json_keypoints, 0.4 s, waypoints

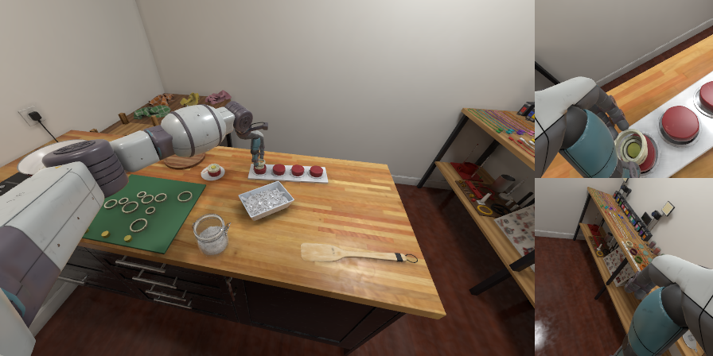R 422 -585 1307, 0 0 -100, 69 -72 0, 119, tips 21 -14 152, 30 130 154, 6 130 155. L 882 210 975, -17 -12 -98, -99 1 17, 47, tips 22 -22 153, 29 -93 155, 6 -87 154. Base. Head 12 41. Camera 149 17 1525, 74 15 -66, 20 -98 0
{"right": {"points": [421.9, -584.7, 1427.3, 373.9, -534.3, 1307.3, 469.9, -634.9, 1307.3], "thumb": [21.3, -13.6, 151.9], "index": [29.9, 129.6, 153.6], "middle": [5.8, 130.3, 154.5]}, "left": {"points": [902.0, 224.6, 1092.8, 848.9, 210.5, 980.9, 915.2, 210.1, 969.7], "thumb": [21.6, -22.2, 152.9], "index": [29.5, -92.6, 154.8], "middle": [5.6, -87.1, 154.4]}, "base": [0.0, 0.0, 0.000], "head": [0.202, 0.720]}

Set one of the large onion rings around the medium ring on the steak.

{"right": {"points": [422.0, -584.9, 1427.2, 374.0, -534.5, 1307.2, 470.0, -635.1, 1307.1], "thumb": [21.2, -13.5, 151.9]}, "left": {"points": [903.5, 226.7, 1087.9, 857.8, 212.6, 974.8, 909.4, 212.2, 966.1], "thumb": [21.6, -26.5, 152.4], "index": [29.5, -90.5, 154.1], "middle": [5.7, -85.9, 154.3]}, "base": [-0.1, 0.2, 0.000]}
